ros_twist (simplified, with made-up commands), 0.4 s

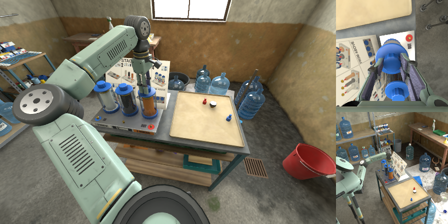R 758 33 220, 0 0 -100, -88 47 0, 40. Camera 237 -10 556, 70 -9 -70, -12 -99 0

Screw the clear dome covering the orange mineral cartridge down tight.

twist: {linear: {x: -0.001, y: -0.001, z: -0.002}, angular: {x: -0.01, y: 0.00, z: -2.08}}
gripper: {position: 0.034}
